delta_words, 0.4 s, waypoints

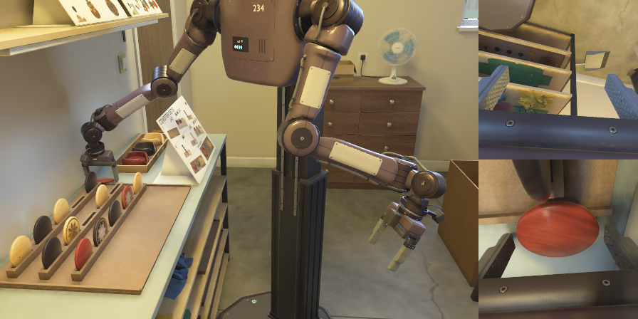R -561 673 1515, 1 98 18, -100 0 8, 102. L 360 626 906, -45 89 -5, 11 0 -99, 110. Base. Camera 696, -1 37 93, 100 2 0

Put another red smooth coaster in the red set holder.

R down 1 tipaway 0 L right 0 tipaway 0 B500500500
